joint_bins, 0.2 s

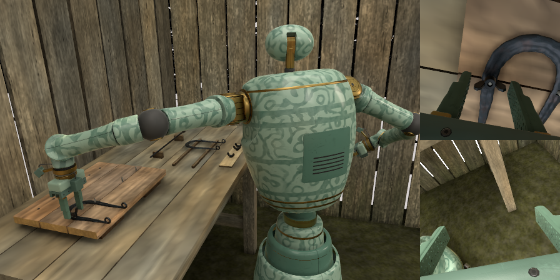R joints -32 55 20 85 -65 66 -114, 337 -475 728, 57 62 -54, 68 -72 -13, 110. L joints 89 118 -100 59 -101 91 -39, 79 789 879, -1 -1 -100, 75 -66 0, 48. Torso joints 253. Base. Camera -999 704 1448, 89 -31 -34, -35 -94 -5

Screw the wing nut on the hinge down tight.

128 128 128 128 128 128 128 255 127 120 129 116 130 131 123 111 128 128 128 128
